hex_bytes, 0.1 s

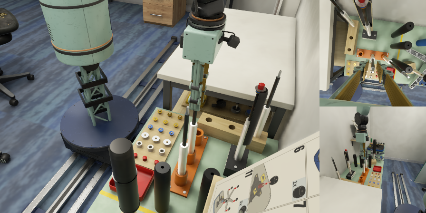R 115 483 595, 0 100 0, -39 0 -92, 32. Base. Camera 799, 0 65 76, 100 0 0

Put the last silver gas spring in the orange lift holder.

8008007C6800800800D10800800800
